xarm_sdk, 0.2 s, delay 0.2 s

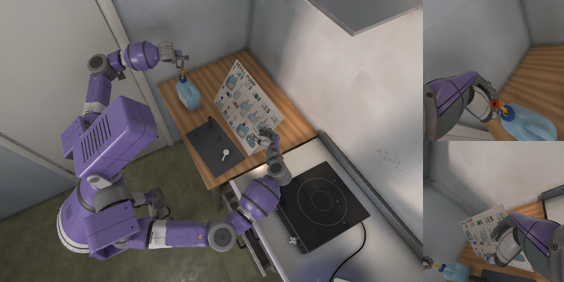R 678 -67 1053, -25 92 -29, 96 19 -22, 38, tips 15 21 124, 21 73 125, 4 74 125, -12 74 122. L 547 456 1045, 1 1 -100, -48 -88 -1, 18, tips 15 -30 124, 24 -64 125, 6 -63 125, -10 -43 56. Base. Camera 321 -403 1870, 18 43 -88, 88 -47 -5
right.set_servo_cartesian([678.0, -67.0, 1053.4, -143.2, -68.5, 66.5])
right.set_gripper_position(333)
right.move_thumb(15.4, 20.8, 123.8)
right.move_index(21.1, 73.3, 125.1)
right.move_middle(4.1, 73.6, 124.9)
right.move_ring(-12.5, 73.9, 121.8)
left.set_servo_cartesian([546.9, 455.9, 1044.7, -179.3, -0.4, -28.8])
left.set_gripper_position(162)
left.move_thumb(15.1, -30.1, 124.0)
left.move_index(23.8, -63.6, 125.1)
left.move_middle(5.9, -63.3, 125.2)
left.move_ring(-9.9, -42.6, 55.8)
base.move(0.0, 0.0, 0.0)

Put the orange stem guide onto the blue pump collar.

right.set_servo_cartesian([678.0, -66.9, 1053.5, -143.2, -68.5, 66.5])
right.move_thumb(15.5, 20.7, 123.8)
right.move_index(21.0, 73.3, 124.9)
left.set_servo_cartesian([550.8, 456.1, 1020.6, -178.1, -1.3, -28.9])
left.set_gripper_position(31)
left.move_thumb(16.2, -48.6, 118.0)
left.move_index(22.6, -55.3, 122.3)
left.move_middle(5.7, -53.8, 121.3)
left.move_ring(-9.9, -41.9, 56.4)
base.move(0.0, -0.1, 0.0)
